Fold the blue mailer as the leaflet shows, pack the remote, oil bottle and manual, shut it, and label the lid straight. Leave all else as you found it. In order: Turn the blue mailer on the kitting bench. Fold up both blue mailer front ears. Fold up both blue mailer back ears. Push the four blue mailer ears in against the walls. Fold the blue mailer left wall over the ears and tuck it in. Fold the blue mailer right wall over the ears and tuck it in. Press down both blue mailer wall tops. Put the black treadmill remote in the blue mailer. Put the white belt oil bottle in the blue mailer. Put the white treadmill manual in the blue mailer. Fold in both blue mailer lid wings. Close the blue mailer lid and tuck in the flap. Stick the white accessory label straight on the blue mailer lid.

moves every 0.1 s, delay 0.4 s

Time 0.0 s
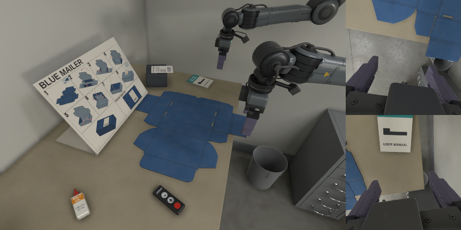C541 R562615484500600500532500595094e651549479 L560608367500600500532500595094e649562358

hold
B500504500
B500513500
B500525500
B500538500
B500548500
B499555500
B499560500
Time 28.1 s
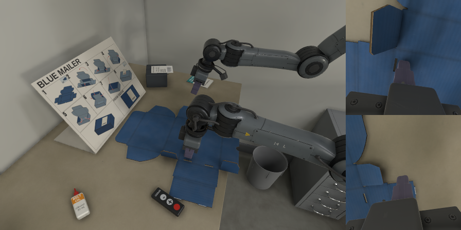C541 R525630441476597507526500596000e627581424 L515644361490599502526500597000e600587317

L510505523
L509505522
L508505522
L509505521
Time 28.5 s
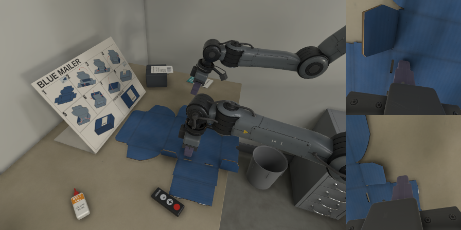C541 R524630440476597507526500597000e627581424 L515644366490599502526501597000e599585319

L508505515
hold
hold
hold
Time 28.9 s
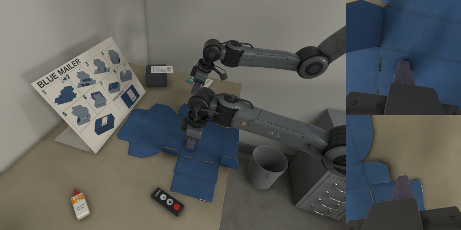C541 R524630440476597507526500596000e627581424 L517644374490599502526501597000e598584323

hold
hold
hold
R502501502
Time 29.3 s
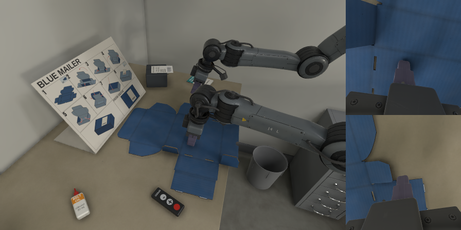C541 R524630441476597507526500596000e627581424 L518644376489599502526501597000e598584323

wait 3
R493514499499500498500 L503505502504500499500
R485527496499500496500 L502504502507501498500
R488526494 L502504501508501497500
R495518494 L501504500508500498500
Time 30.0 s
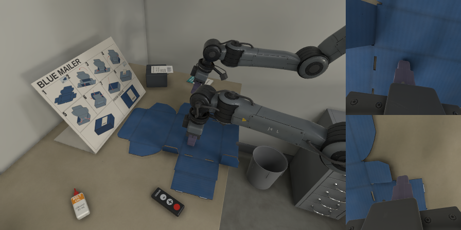C541 R524631441476597506526500596000e628581424 L518644376490599503526500597000e598584323

R499508493 L501503499508500498500
R499497492 L500503499507501498500
R498491493 L500503499504501499500
R499490493
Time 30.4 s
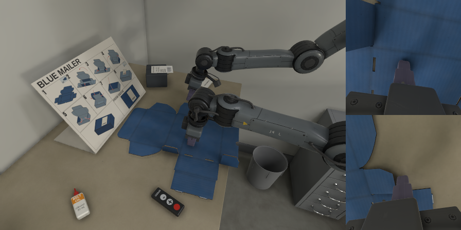C541 R520641438480598506526500596000e620575424 L518644376493599513527490596000e602585325

R498490492
R498491491
R498492489
R497492487
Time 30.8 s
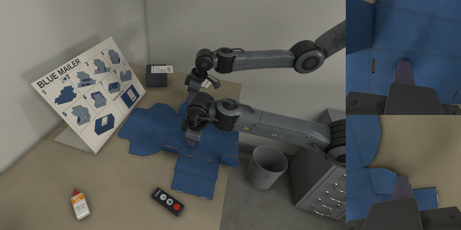C541 R519637436479598506526499596000e620575423 L518644376495598519527483595000e603585327

R496495484
R495498480
R494502474
R494501475
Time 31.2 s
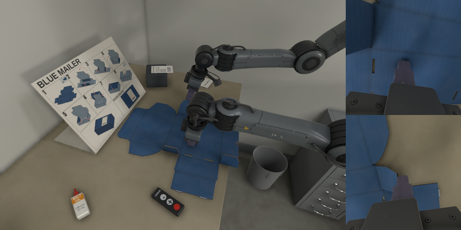C541 R518632432480598507526499596000e620575421 L518644376495598519527483595000e603585327

R494501477
R494505476
R494510478
R495514480
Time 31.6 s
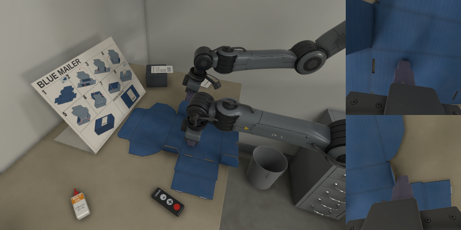C541 R516632423480598506526500597000e618573418 L518644376495598519527483595000e603585327

R496517486
R498518490
R499515495
R500511497 L500501497499499501500
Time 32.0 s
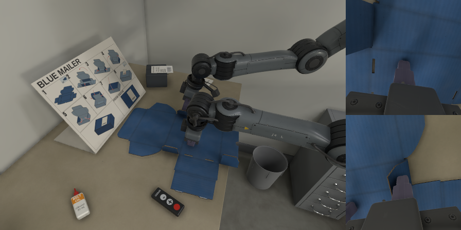C541 R513637413479598506526500596000e614570413 L518644376495598519527483595000e603585327

R500506499 L500489487496499502500
L498475474492499502500
L492474461491499501500
L485480455492500499500
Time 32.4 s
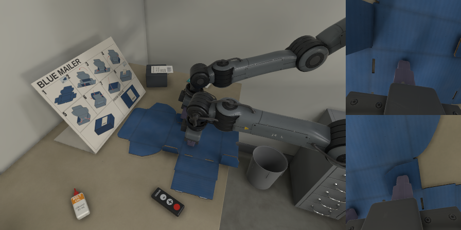C541 R513642411480598506526500596000e612567412 L518644376495598519527483595000e603585327

L477486459493500497500
L470490471494500496500
L465495492496500496500
L466500510497499496500
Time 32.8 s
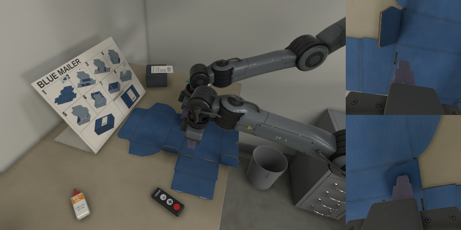C541 R513642411480598506526500597000e612567412 L514633358494600506526496596000e600586318

L482503521
L499504523
L508506524
L508506525
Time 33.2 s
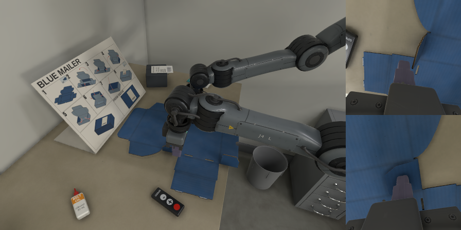C541 R513642411480598506526500597000e612567412 L501632356500600500525500597000e584575321

L507510523
L506515520
L505518515
L504518510
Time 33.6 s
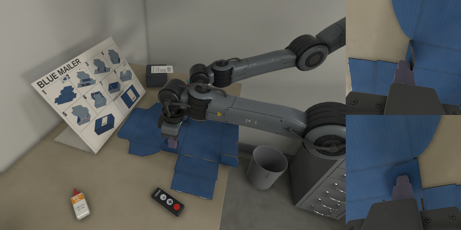C541 R512642411480598506526500597000e612567412 L502635368500600500525500597000e582571326

L502515506
L501512502
L501507500
R501503499 L501504500
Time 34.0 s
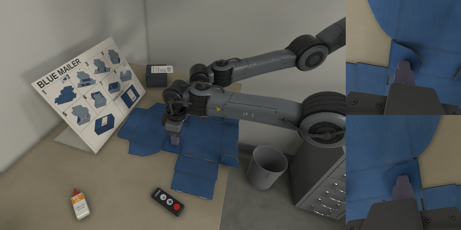C541 R512642411480598506526500597000e612567412 L504641374500600500525500597000e581568331

R502493500 L500493498
R502481503 L499480495
R503476510 L497475488
R504479516 L494479480
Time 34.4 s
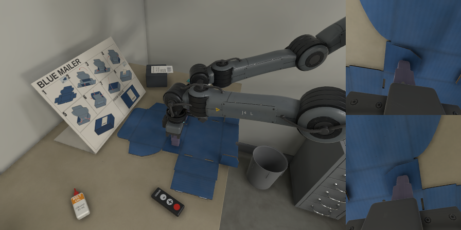C541 R512642411480598506526500596000e612567412 L504643374500600500525500597000e581567331

R506485522 L494487473
R508491524 L496493470
R515497527500499499500 L507498466501500502500
R524501525500497499500 L520500465501501504500
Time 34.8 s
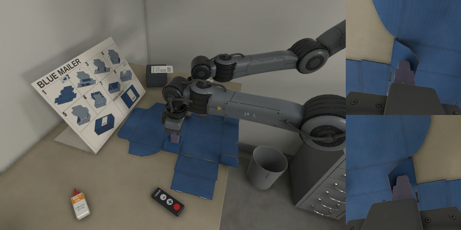C541 R514633415479598506526500596000e615571414 L502634369500600500525500597000e583571328

R537502517500494497500 L535503467502501505500
R546499508500490495500 L544502472503500507500
R549497503500488495500 L548501475503500507500
R547497501500488495500 L549501478502500505500
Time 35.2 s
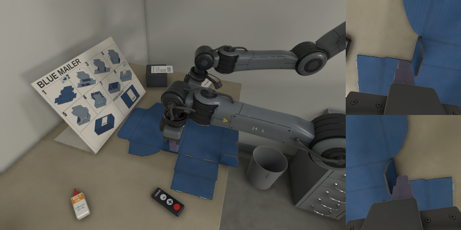C541 R520631426480598505524500597000e622577419 L505632355497600501526500597000e590581318

R529498501500493496500 L551502483501499503500
L552502488500499502500
R499500500 L552501490
R499500499 L549501491
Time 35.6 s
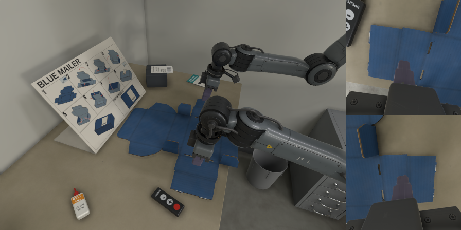C541 R541630429486599502507499600000e638588419 L526632343487599505526498597000e615594307

L532501495
hold
L498500501
hold
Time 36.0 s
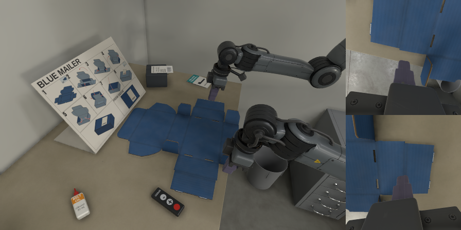C541 R543630429488599502506499600000e639589419 L549632338485599505525499597000e636597296

R501500500500499500500
hold
R499500497501496500540 L506500501499500499500
R497501493501488499540 L516501502498500498500
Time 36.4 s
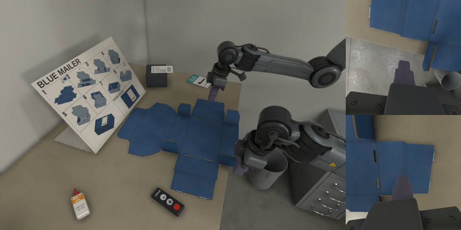C541 R543630429488599502506498600000e639589419 L551632338485599505525499597000e638597295

R497502491501483497540 L522503504498500497500
R497501490501481497540 L520503508499500497500
R496500490501481498540 L513504512
R497501489500481498540 L506505515500500499500
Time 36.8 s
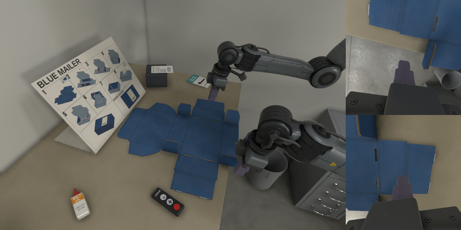C541 R543630427489599502493497600000e639588419 L556633339487599503525500597000e639597293

R496502486500481498540 L502505516
R494502481501482498537 L500505516
R491504470501487498500 L500504512
R488509457500494499500 L500501506
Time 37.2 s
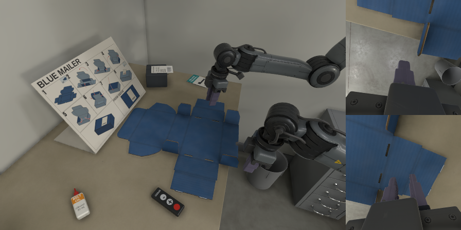C541 R542630423492600500468497595039e635587417 L561635343489599503525500597000e640597291

R488514455500498499500
R491519465500500497500
R494521478500501497500
R496521486500500498500
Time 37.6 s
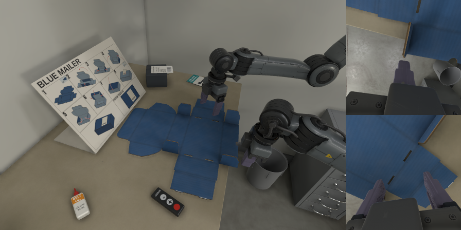C541 R538633409494600500450497586076e631584413 L561636349490599503525500597000e637597292

R499519492500500498500 L498499501
R499515496 L492497502
R499510499 L488493504
R500509500 L488490504
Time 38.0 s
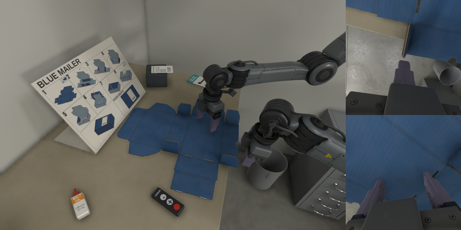C541 R535642398499600500450499586076e625579410 L561636349490599503525500597000e637597292

L488489504
L486489505
L485491505
L483492506
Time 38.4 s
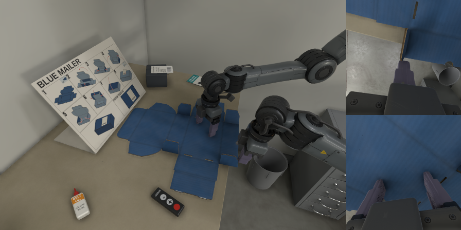C541 R535644397500600500449500586076e623578410 L558633350490599503525500597000e634597295

L484494506
L483497506
L483499506
L483502506
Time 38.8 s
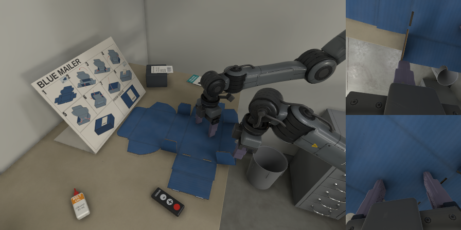C541 R534644397500600500450500586076e623578410 L551629353490600502525500597000e628597299

L483505506
L485507505
L486509504
L487511504
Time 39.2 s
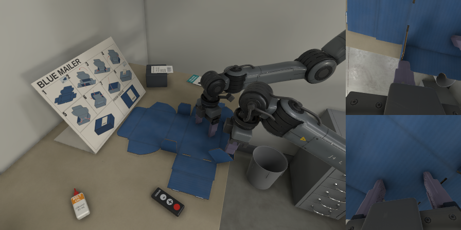C541 R534644397500600500450500586076e623578410 L545627355490599502525500597000e622596303

L491511503
L497509501
hold
hold
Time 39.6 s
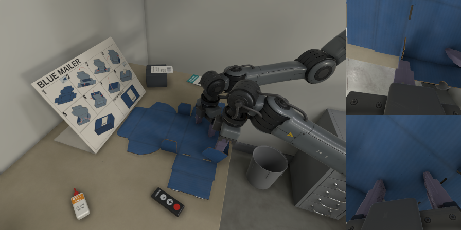C541 R534644397500600500450500586076e623578410 L538627357489599503525500597000e617594306

L497495494502500503500
L488486491504500507500
L470487491504501510500
L455496494503501510500
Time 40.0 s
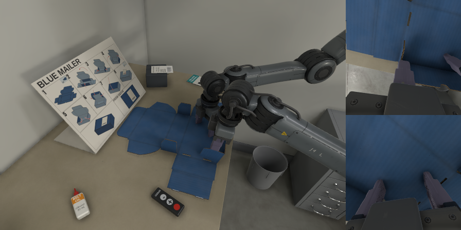C541 R534644397500600500450500586076e623578410 L536628358488599503525500597000e616594307

L448502496502501509500
L447506499501502509500
L448509504500501506500
L449511510500500503500
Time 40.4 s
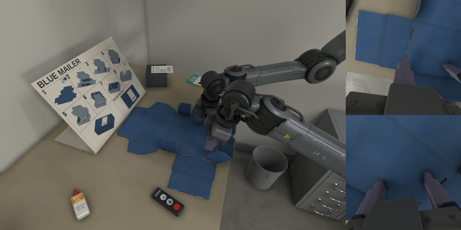C541 R534644397500600500450500586076e623578410 L524624355476597508526498596000e613594307

L450511514
L453512515
L466512519
L481511523
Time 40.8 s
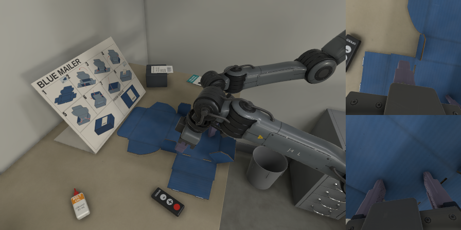C541 R534644397500600500450500586076e623578410 L500628356468594509528500596000e599587312

L498509521
L509505516
L514500506
L513493500
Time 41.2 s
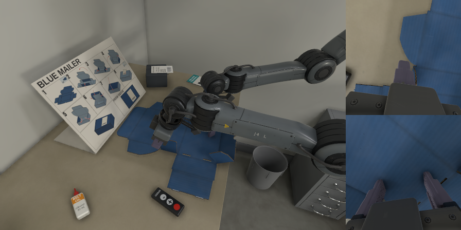C541 R534644397500600500450500586076e623578410 L485633365468594510528500596000e584576320

L513491497
L515491496
L517491496
L518493496
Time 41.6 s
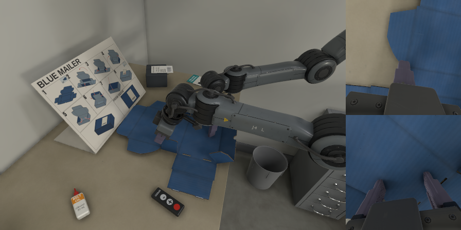C541 R534644397500600500450500586076e623578410 L489632369467594510528500596000e587578321

L520498495
L522502494
L523505494
L524507494
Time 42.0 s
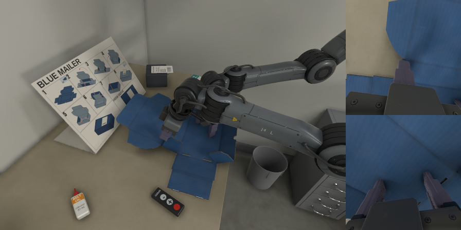C541 R534644397500600500450500586076e623578410 L494626368465593510528500596000e592582318

L523509494
L522511494
L520513494
L517514494
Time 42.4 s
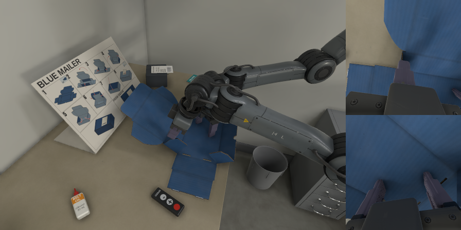C541 R534644397500600500450500586076e623578410 L502624367465593510528500596000e598586315

L514515495
L512515495
L511516496
L509516496
